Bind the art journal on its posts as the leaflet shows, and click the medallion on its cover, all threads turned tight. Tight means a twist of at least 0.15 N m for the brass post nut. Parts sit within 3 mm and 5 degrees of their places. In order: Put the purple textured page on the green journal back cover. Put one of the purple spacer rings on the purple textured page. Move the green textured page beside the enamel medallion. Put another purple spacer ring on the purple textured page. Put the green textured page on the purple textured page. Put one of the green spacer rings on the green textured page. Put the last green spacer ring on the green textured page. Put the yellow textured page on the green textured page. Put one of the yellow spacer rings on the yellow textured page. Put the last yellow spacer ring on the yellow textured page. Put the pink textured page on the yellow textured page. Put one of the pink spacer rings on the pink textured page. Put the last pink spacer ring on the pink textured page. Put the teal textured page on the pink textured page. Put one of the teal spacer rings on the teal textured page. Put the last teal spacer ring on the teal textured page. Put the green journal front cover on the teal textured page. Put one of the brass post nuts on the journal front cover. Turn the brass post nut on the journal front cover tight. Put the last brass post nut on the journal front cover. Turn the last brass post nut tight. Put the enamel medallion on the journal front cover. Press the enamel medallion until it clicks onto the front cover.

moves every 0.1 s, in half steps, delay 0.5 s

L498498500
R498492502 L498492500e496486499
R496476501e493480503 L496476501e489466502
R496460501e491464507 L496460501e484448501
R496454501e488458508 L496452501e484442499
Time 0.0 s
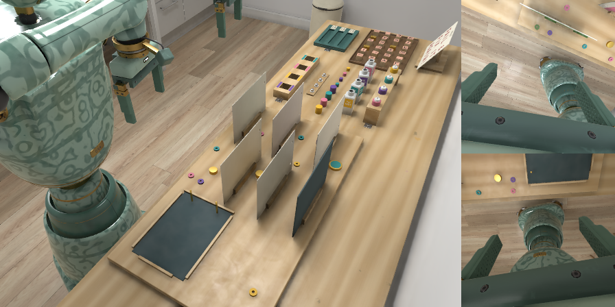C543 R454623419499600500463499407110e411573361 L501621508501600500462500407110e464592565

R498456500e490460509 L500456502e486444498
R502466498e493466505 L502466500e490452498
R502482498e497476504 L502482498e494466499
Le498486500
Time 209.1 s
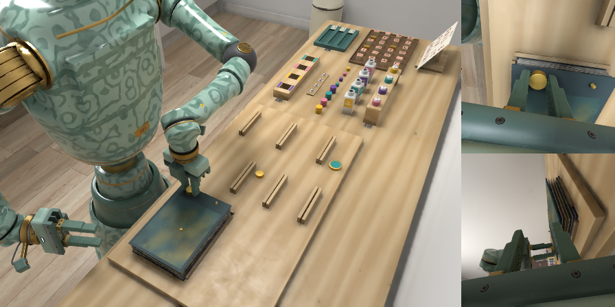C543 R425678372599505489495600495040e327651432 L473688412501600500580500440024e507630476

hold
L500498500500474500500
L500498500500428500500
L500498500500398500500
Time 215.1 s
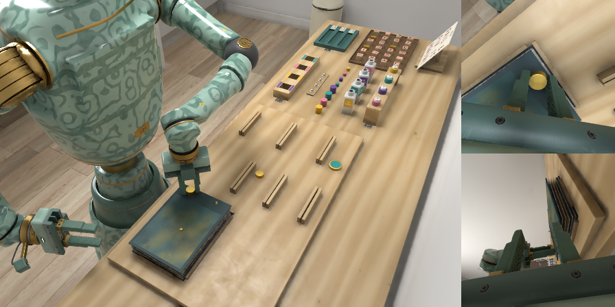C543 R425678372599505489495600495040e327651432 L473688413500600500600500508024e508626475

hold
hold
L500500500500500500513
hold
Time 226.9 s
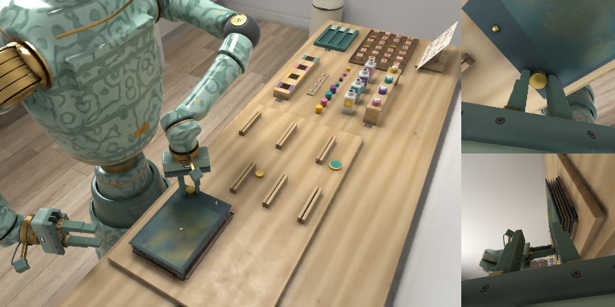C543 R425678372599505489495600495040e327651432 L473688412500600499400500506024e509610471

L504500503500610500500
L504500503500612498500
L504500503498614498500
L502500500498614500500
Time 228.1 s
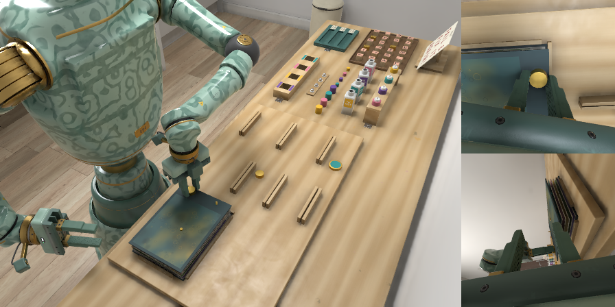C543 R425678372599505489495600495040e327651432 L473688412500600499581500558025e509624475

L500500500500542500500
hold
L500500500500502500500
hold
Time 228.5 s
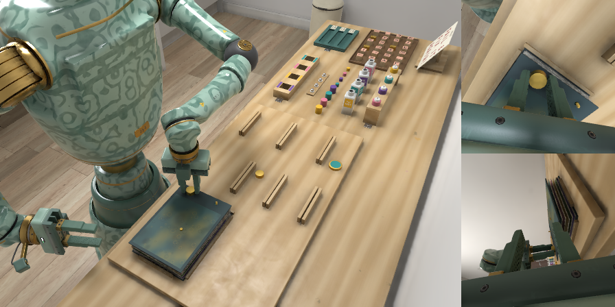C543 R425678372599505489495600495040e327651432 L473688413500600500597500476025e508628476

hold
L500500500500526500500
L500500500500546500500
L500500500500532500500
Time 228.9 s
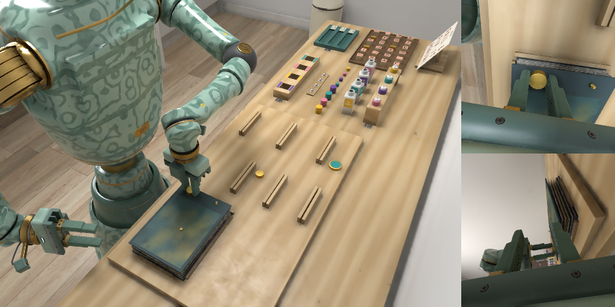C543 R425678372599505489495600495040e327651432 L473688413500600500580500440024e507630476

L500500500500512500500
hold
hold
L500500502500502500515
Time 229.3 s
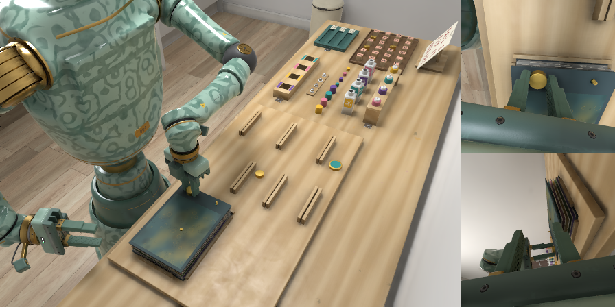C543 R425678372599505489495600495040e327651432 L473688413500600500572500430024e507631476

hold
hold
L500500500
L500490500
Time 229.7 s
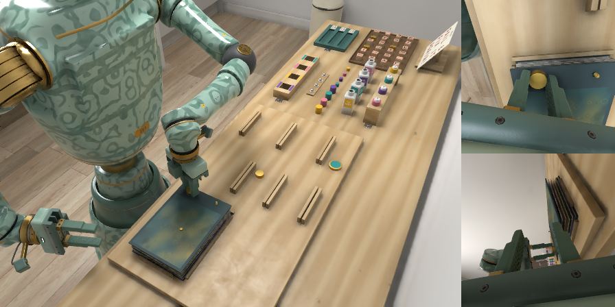C543 R425678372599505489495600495040e327651432 L473688412500600500565500424024e507631476

L500474500
L508460503498484502500
L523452510493456505500
L538460516489436506500
L553478523489430506500
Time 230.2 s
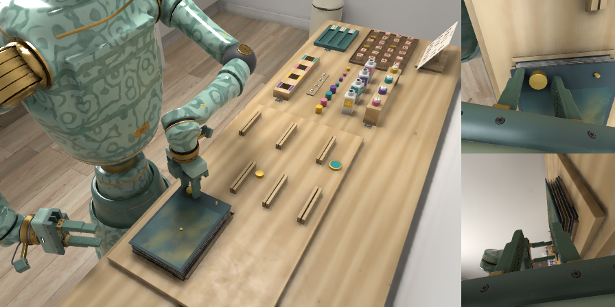C543 R425678372599505489495600495040e327651432 L473688413500600500565500424039e507631477

L562492529489430504500
L566500529488430502500e531506568
L566508529488432502500
L566514529488432500500
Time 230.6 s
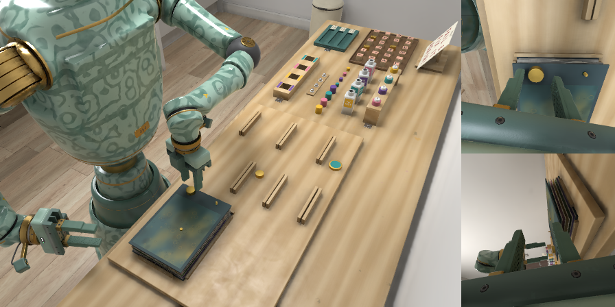C543 R425678372599505489495600495040e327651432 L476680414499600497576499435039e511626479

L564520529488430496500
L564526529489430494500
L564530529489432494500
L566530531489430494500
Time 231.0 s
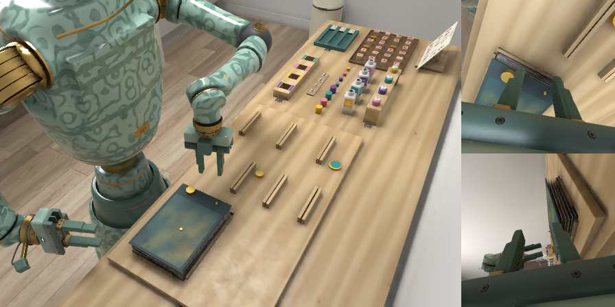C543 R425678372599505489495600495040e327651432 L490677420500599485599498490039e520625496

L566530531489430492500
L564530531489432492500
L549522524491448494500
L522510512496474497500
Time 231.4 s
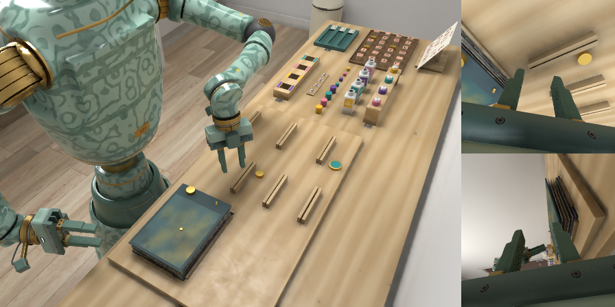C543 R425678372599505489495600495040e327651432 L503682426511597479593498536039e522627505

L504502503
L498498500500500498500
hold
hold
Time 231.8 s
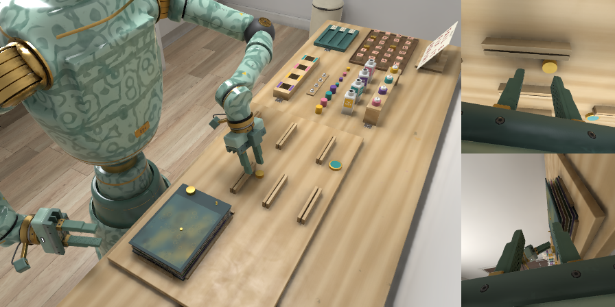C543 R425678372599505489495600495040e327651432 L519689433527594481558500582039e522630514

L500526500
L498546498
L498536500
L500516502
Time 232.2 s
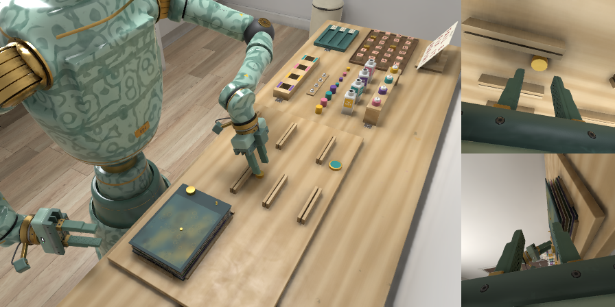C543 R425678372599505489495600495040e327651432 L521690434529594482552500585039e522630514

hold
L500500500
L500500500500500500479
L500500500
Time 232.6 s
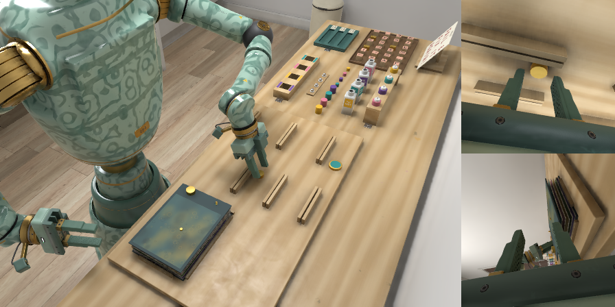C543 R425678372599505489495600495040e327651432 L521695434529594482552500585039e521633513

hold
hold
hold
L500500500500500500493
